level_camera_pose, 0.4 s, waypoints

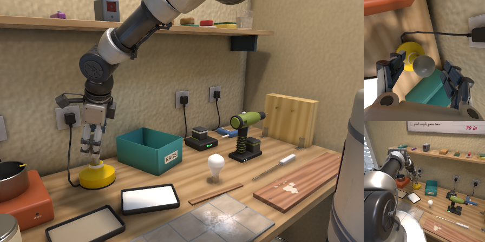R -253 270 694, -26 89 38, -7 -41 91, 90. Camera 404, 0 29 96, 100 0 0
R437568423474589538493459591090

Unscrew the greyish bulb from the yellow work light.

R436569424473589538493459591090
